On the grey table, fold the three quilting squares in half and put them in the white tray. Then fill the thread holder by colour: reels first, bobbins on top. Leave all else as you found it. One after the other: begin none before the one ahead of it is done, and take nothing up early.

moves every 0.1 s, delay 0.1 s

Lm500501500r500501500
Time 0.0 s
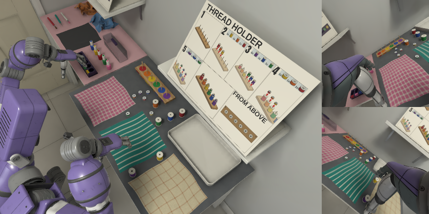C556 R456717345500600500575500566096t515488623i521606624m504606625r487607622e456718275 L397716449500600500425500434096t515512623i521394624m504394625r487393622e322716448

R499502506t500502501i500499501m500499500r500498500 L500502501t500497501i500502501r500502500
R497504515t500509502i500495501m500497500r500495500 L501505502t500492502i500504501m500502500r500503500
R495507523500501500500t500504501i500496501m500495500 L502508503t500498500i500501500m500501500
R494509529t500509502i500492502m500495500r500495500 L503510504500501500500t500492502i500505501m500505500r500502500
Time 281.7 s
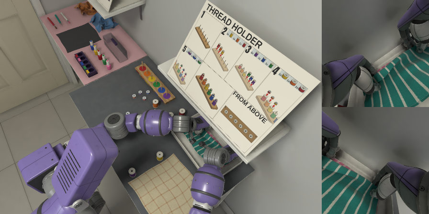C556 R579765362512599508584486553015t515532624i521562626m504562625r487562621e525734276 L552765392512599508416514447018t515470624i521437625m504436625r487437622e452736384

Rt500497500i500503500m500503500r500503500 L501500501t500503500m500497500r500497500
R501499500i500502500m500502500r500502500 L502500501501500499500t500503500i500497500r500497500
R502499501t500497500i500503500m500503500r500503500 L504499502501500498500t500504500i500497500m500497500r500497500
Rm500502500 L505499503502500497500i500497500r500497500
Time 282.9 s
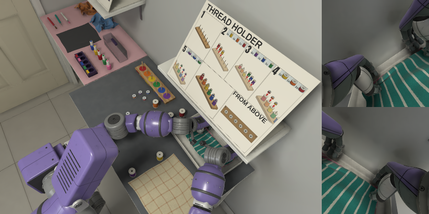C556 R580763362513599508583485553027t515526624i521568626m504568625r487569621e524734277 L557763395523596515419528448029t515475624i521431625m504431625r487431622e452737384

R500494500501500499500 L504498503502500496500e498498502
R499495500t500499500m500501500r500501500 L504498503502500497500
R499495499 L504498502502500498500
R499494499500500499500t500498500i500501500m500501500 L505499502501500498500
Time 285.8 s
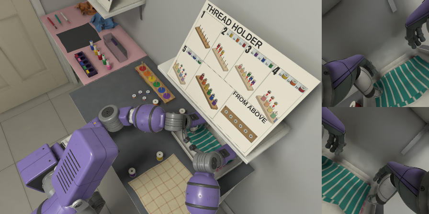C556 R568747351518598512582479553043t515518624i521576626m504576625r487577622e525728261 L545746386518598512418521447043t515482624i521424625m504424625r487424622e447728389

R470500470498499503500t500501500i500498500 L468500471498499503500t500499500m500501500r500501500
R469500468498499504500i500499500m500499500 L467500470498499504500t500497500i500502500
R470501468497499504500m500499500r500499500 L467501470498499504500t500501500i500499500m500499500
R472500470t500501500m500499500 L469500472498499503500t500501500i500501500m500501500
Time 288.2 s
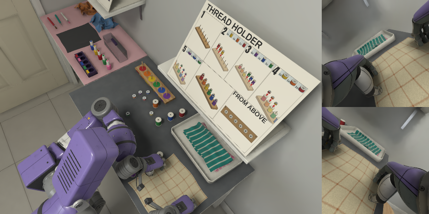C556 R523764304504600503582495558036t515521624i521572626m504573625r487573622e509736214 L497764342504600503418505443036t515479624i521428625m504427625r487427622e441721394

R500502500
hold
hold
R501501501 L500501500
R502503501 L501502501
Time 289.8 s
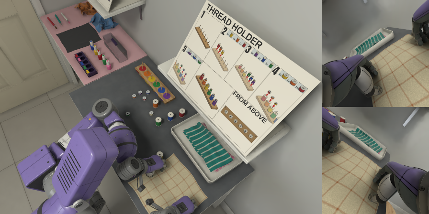C556 R523768304503600503582496558036t515521624i521571626m504573625r487572622e509737214 L497768342503600503418504443036t515479624i521428625m504427625r487428622e441723394

R501502501t500504500i500498500m500499500r500497500 L501502501t501495499i500502500m500501500r500502500
R502502501t500501500i500499500m500498500r500501500 L502502502t501498500m500502500r500499500
R502502502t500502500i500499500r500497500 L503502502i500501500m499500500r500501500
R503502502t501507499i500497499m500497499r500497500e501496501 L503502502t501493499i500502500m500501500r500502500
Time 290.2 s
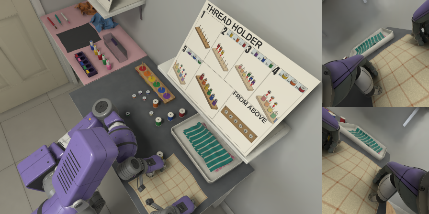C556 R523768304503600503582496558033t515521624i521568625m504571625r487567622e509737214 L497768342503600503418504443034t515479624i521430625m504428625r487432622e441723394

R503502502t500506500i500498500m500496500r500499500 L503502502t500498500i500503500m500504500r500502500
R503502502t501504500i500500501m500499500r500498500 L503502502i500504500r500503500
R503502501500500499500t501506499i500498500m500498500r500497500 L503502502500499499500i500504500m500504500
R503502501t500505500i500497500m500496500r500498500 L503502502i500504500m500504500r500503500
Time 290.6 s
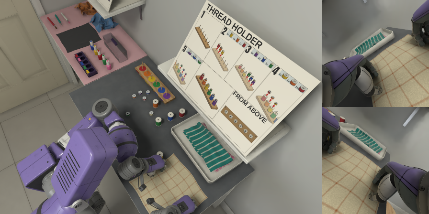C556 R524768304503600503582496558029t515523624i521567625m504567625r487565622e509736214 L498768343503600503418504443031t514479624i521433625m504432625r487434622e441723395

R503502502t500504500i500499500m500499500r500498500 L502502503t501497500i500499500m500499500r500503500
Rt500508499i500497500m500499500r500498500 L502502502t501491499i500502500m500501500r500503500
Rt501514497i500494499m500498499r500497500 Lt501497499i500501500m500502500r500500499
Rt501512498i500495499 Lt501493499m500501500r500502500
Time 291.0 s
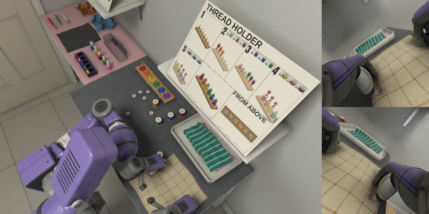C556 R525767305503600503582496558027t515523625i521564625m504566625r487562622e509736215 L498767343503600502418504442031t515481625i521435625m504433625r487438622e441723395

Rt501511497i500496498m500497499r500497500 Lt501489498i500503499m500502499r500503500
Rt500498501i500502501m500501501r500501500 L501502501t501497500i500499500m500499500r500501500
Rt500499501i500500501m500500501r500498500 Lt501495499i500502499m500501500r500502500
Rt499496502i500503502r500504500 Lt501491499i500504499m500502500
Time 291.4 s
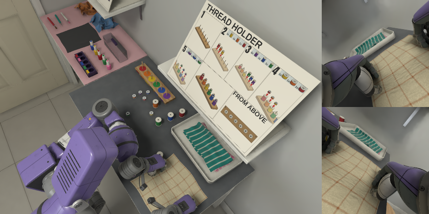C556 R525768305504600503582495558012t516534623i521560625m504563625r487560622e509736215 L499768343504600502418504442025t515476624i521438625m504435625r487440621e441723395

Rt499499501i500500499r500499500 Lt501489498i500506499m500504499r500502500
Rt499496501i500502500m500499500r500503500 Lt501489498
Rt499495501 Lt501493499i500504500m500503500r500502500
Lt500496499m500503500r500503500
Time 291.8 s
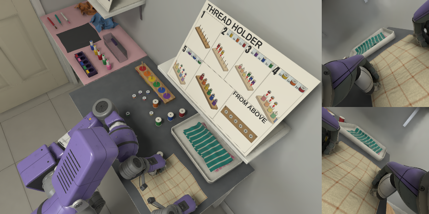C556 R525768305504600503582495558013t516534624i521562625m504563625r487561622e509736215 L499768343504600502418504442010t516466622i521443624m504439624r487442621e441724395

Rt499494501 Lt500497499i500503499m500503500r500503500
Lt500498500i500502500m500503500r500504500
Rt499494502 Lt499506503i500492502m500496501r500493500
Rt499494502 Lr500493500
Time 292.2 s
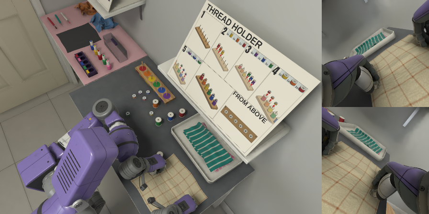C556 R525768305504600503582495558014t515533624i521562625m504562625r487563622e509736215 L499768343504600503418505442004t516463622i521446624m504442624r487445622e441724395

Lr500493500
Rt498493501
Lt499505501
R500500500 L500500500
Rt499493501 Lt499506501
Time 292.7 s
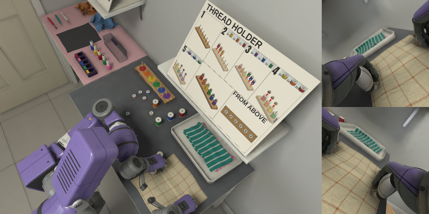C556 R525768305504600503582495558015t515532624i521562625m504562625r487563622e509736215 L499768343504600503418505442014t515466624i521438626m504437625r487437622e441724395

hold
hold
Rt500497500
Rt500498500
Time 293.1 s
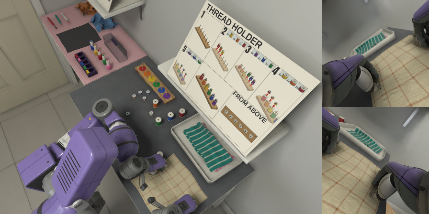C556 R525767305504600503582495558019t514528625i521562625m504562625r487563622e510736215 L499768343504600503418505442017t515469624i521438626m504437625r487437622e441723395

Rt500499500 Lt500503501
Rm500501500r500501500 Li500499500
R500499499 L500499499
R499499499i500501500 Lt500504500m500499500r500499500
R499498499499500500500t500501500 L499498499500500501500t500502500
R499498499499500501500t501501500i500502500m500502500r500502500 L499498500i500498499m500498500r500498500
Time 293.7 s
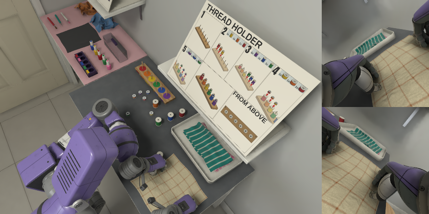C556 R525767305504600503582495558020t514528625i521562625m504563625r487564622e509736215 L499767343504600503418504442020t515472625i521437626m504437625r487437622e441723394

Lt500499500i500498500
Rt501499500i500503500m500502500r500503500 L500499500499501500500t500500499i500497500m500498500r500497500
Rt500499500
Rt500497500i500504500m500503500r500503500 L500500500t500503500i500497500m500496500r500497500
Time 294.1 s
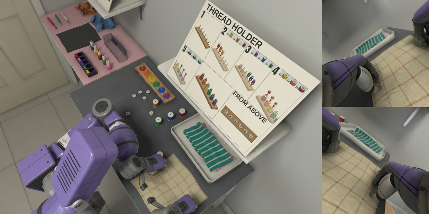C556 R525767305503600502582497558022t515528625i521565625m504565625r487566622e510735215 L499767343503600502418503443022t515472625i521435625m504435625r487435622e441723395

R500500500499501501500 L500501500500500501500m500497500
Rt500497500i500503500m500504500r500503500 Lt500504500i500496500m500496500r500496500
Rt500496500i500503500m500504500r500503500 L500500500t500503500m500497500
Ri500503500r500503500 Lt500503500i500497500m500497500r500497500
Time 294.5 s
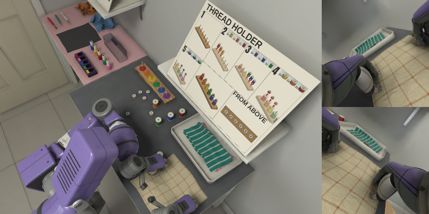C556 R525767305502600501582498557028t515525625i521569625m504568625r487569622e510735216 L499767343502600502418502443029t515475624i521431625m504431625r487431622e441723395

Rt500495500i500504500m500504500r501504500 Lt501504500i500496500m500496500r500496500
hold
Ri500502500r500502500
Lt500501500
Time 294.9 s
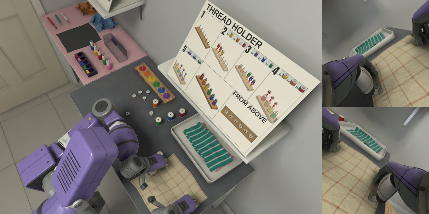C556 R525767305502600501582498557038t515520625i521573625m504573625r488574622e510735216 L499767343502600502418502443038t515479624i521427625m504427625r487426622e441723395

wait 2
R500501500t500501500i500499500 L500501500i500501500m500501500r500501500
R500502500t500502500r500499500 L500502500t500499500m501500500
R500503500t500501500m500499500 L500503500t500495500i500503500m500501500
R500504500 L499503499t500499500i500501500
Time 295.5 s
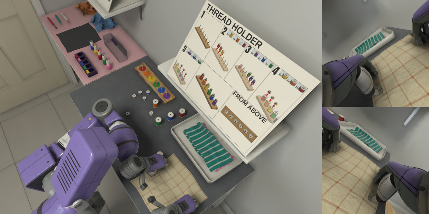C556 R525767305502600501582498557038t515521625i521573625m504574625r487574622e510735216 L499767343502600502418502443038t515480624i521427625m504426625r487426622e441723395

L499503499
R500503500 L500503500i500499500
R500503500 Lt500503500
hold
Rt501501500r500498500 Li500501500m500501500r500501500
Ri500499500m500499500r500499500 Lt500503501
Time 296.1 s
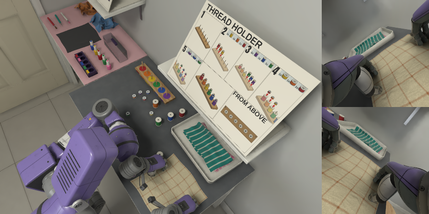C556 R525768305502600501582498557037t515521624i521573625m504573625r487572622e510735216 L498768343502600501418502443035t515477624i521428625m504428625r487427622e441724395

Rt500502500i500498500m500498500r500499500 Lt500501501i500502500m500502500r500502500
R501503500t501505500i500498500m500499500r500495500 Lt500496500i500503500r500506500
Rt500502500i500498500m500498500r500498500 L501503501t501490498i500506499m500503499r500506500
R502503501t501504500i500498500r500495500 L502503501t501484496i500509498m500505499r500505500
R503503502t501510498i500495499m500497499 L503502502t501488497i500506498m500504499r500503500
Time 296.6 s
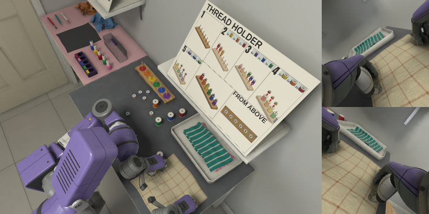C556 R525768305502600501582498557034t515521625i521570625m504571625r487569622e510735216 L498768343502600501418502443027t515473623i521433625m504430625r487433622e441724395

Rt500502500i500499500m500499500r500499500 L503501502t501488497i500507498m500504499r500503500
R503503501501500499500t501508499i500498500m500499500r500498500 L502501502t501491498i500506499m500504499r500503500
R503503502t501514497i500495499m500497499 L502501502i499505499
R503504502t501516497r500497500 L502501501t498511505i500496503m500501502r500499500
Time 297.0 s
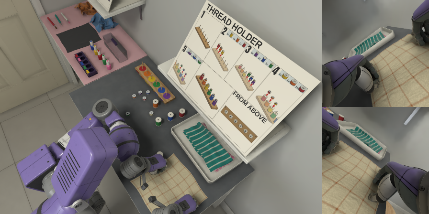C556 R525768305502600501582498557032t515521625i521567625m504569625r487566622e510736216 L499768344502600502418502443004t517458620i521442623m504436623r487437622e441724395

R503503502t500499500i500498501m500496501r500499500 L503500501500500499500t498510504i500495502m500498502r500502500
R503503502t500496501i500499501r500498500 Lt499510503i501495502m500498502r500501500
Rm500497501 L502502501t500503501i500499501r500503500
R501503501t500505499m500500499r500496500 L501502501t500497500i500503500m500501500r500504500
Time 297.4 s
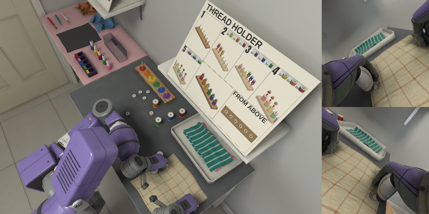C556 R526768306502600502582497557023t515526624i521563625m504565626r487563622e511736216 L500768344503600502418503443013t515465623i521437625m504436625r487438622e441724395

Rt501513497i500495498m500498498 L501502501t501493498i500505498m500502499
R501503501t502520495i500491497m500497498
Rt502520494i500492497m500496499 Lt500497500i500501500r500501500
Rt501512496i500495498r500499500 Lt500501501i500499501
